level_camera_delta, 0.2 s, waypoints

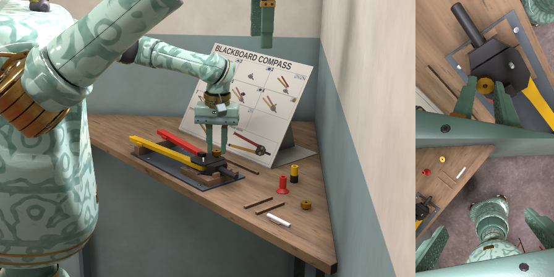R 100 217 1173, 0 100 0, 8 0 -100, 110. L 26 584 1548, 0 100 1, -99 0 13, 24. Base. Camera 662, 0 34 94, 100 0 0

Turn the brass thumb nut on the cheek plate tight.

R500500500 L500501498500560501494 B500500500
